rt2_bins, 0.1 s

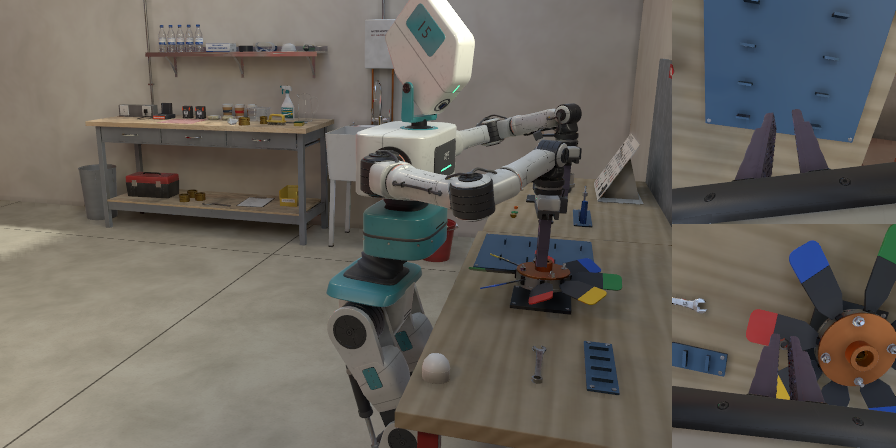R 427 -134 147, -2 -1 -100, -20 98 0, 12. L 410 400 187, 1 0 -100, -39 92 0, 22. Base. Camera 615 -1723 651, -40 88 -26, 91 42 -1

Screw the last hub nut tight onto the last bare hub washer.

0 133 148 131 128 128 146 255 128 128 128 128 128 128 211 128 128 128
